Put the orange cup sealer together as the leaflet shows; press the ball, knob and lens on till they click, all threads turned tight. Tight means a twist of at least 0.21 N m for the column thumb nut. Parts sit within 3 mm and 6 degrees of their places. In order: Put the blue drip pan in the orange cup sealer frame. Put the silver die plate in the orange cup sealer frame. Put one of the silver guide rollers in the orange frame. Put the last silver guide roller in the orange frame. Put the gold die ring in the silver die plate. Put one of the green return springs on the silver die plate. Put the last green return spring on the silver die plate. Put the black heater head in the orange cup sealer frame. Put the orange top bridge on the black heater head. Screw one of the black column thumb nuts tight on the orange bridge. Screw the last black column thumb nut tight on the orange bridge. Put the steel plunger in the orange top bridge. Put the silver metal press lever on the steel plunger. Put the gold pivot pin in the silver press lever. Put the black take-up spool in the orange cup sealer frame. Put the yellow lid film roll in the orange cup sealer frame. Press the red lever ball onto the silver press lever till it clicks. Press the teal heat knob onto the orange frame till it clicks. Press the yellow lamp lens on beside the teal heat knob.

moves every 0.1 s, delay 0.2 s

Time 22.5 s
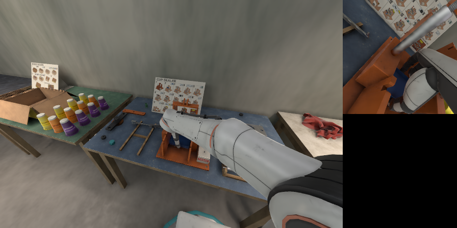C538 R515643369514599496527500596056t521515677i522620678m509564589r486561579l469559572e543537253 E515537

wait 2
Rt501506500i500494500
Rt500499500i500499500
Ri500501500
Rt500499500i500502500
Rt500499500i500502500
Rt500498500i500503500
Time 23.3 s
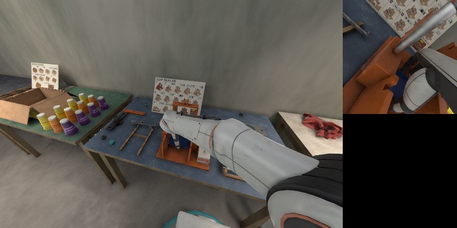C538 R515644369514599496527500596058t521513677i521621678m509564589r486561579l469559572e543537253 E515537

Rt500493500i500506500m500498506r500498505l501498505
Rt500494500i500506500m500497510
Rt500497500i500502500m500498511r500498510l501497508
Ri500499500m500500509l500499505
R501497500i500498500m500501506r500500505l500500504
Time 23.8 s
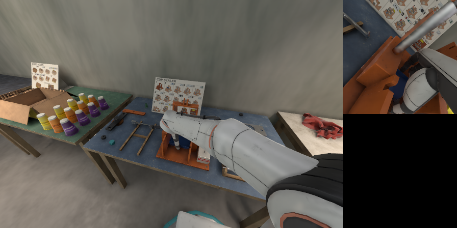C538 R515644369514599496527500596067t521507677i521628678m509561597r486559584l469557577e543537253 E515537

R501491499r500500503l501500502
R500485498r500500503l501500502
R499482497m500500501r500499502l501500502
R499481495r500499502l500500502
R499479492
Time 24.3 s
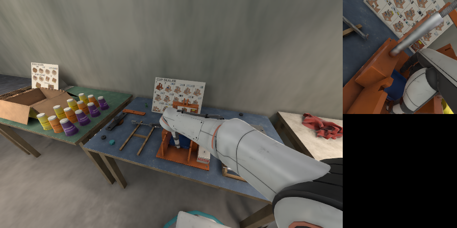C538 R514639368514599496527500596066t521507677i521626678m509562605r486558593l470556583e543537252 E515537

R498476490l500499501
R498473488
R498467488
R498461488
R500454488499500501500
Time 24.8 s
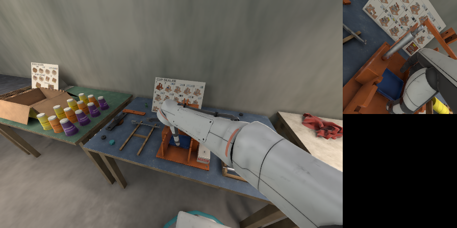C538 R513627364514599496527499596066t521507677i521626678m509562605r486557594l469555585e546537245 E515537

R503449490
R508446493
R513446497499500501500
R521451499
R529457501500500501500
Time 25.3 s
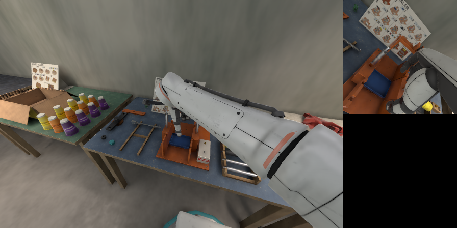C538 R515601359513599497527500596066t521507677i521626678m509562605r486557594l469555585e551537237 E515537

R537469503500500501500
R545479505500500501500
R550489505500500501500
R553498506
R554506507501501501500
